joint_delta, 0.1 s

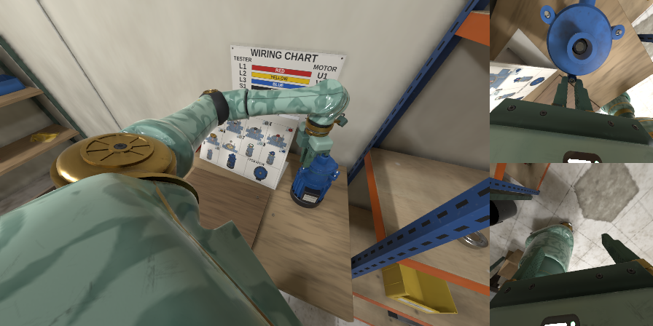R joints -10 43 -19 127 69 -114 81, 258 -288 -13, 0 -1 -100, -12 -99 1, 110. L joints 78 49 -69 101 123 -123 65, 483 262 215, -1 -1 -100, -44 -90 1, 14. Torso joints 361. Base. Head 55 46. Camera 104 66 599, 40 57 -72, 82 -57 0

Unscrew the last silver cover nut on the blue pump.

L473495537502495472277500 B500500500
